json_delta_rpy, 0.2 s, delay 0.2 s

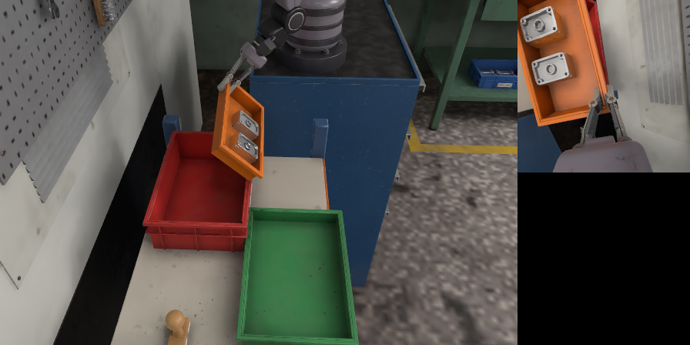R 397 108 218, 74 -18 -65, 54 -42 73, 4. Camera 913 784 726, -50 -55 -67, -74 67 0

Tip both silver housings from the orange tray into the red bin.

{"arm": {"position": {"x": 16.8, "y": -5.2, "z": 1.7}, "rotation": {"roll": -6.1, "pitch": -5.6, "yaw": -0.5}, "grip": 0.00}}
